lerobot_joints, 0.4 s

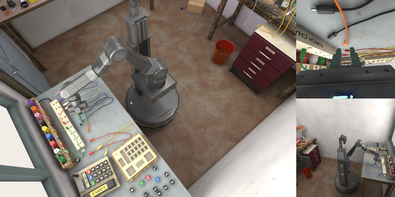R joints 98 42 66 46 71 82, 85 -600 53, 66 -20 -72, 27 96 -2, 21. Torso joints 282. Base. Camera 617 -469 1155, -34 23 -91, 60 80 -2
{"j1.pos": 97.8, "j2.pos": 41.8, "j3.pos": 65.7, "j4.pos": 46.0, "j5.pos": 71.0, "j6.pos": 82.4, "grip.pos": 19, "t1.pos": 281.5, "forward.pos": 0.0, "left.pos": 0.0, "turn_left.pos": 0.0}

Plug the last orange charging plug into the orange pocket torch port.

{"j1.pos": 97.4, "j2.pos": 38.4, "j3.pos": 73.6, "j4.pos": 50.1, "j5.pos": 59.9, "j6.pos": 87.7, "grip.pos": 19, "t1.pos": 281.5, "forward.pos": 0.1, "left.pos": 0.0, "turn_left.pos": 0.0}
